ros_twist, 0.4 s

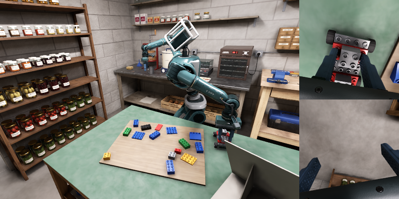R 396 -308 218, 0 0 -100, 0 100 0, 110. L -147 604 57, 0 0 -100, 98 -18 0, 41. Base. Camera 136 1304 597, 13 -90 -41, -99 -13 -5

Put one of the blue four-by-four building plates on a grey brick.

right_twist: {linear: {x: 0.000, y: 0.000, z: 0.000}, angular: {x: 0.00, y: 0.00, z: 0.00}}
right_gripper: {position: 0.110}
left_twist: {linear: {x: 0.004, y: 0.000, z: 0.044}, angular: {x: 0.00, y: 0.00, z: 0.00}}
left_gripper: {position: 0.041}
cmd_vel: {linear: {x: 0.000, y: 0.000}, angular: {z: 0.000}}
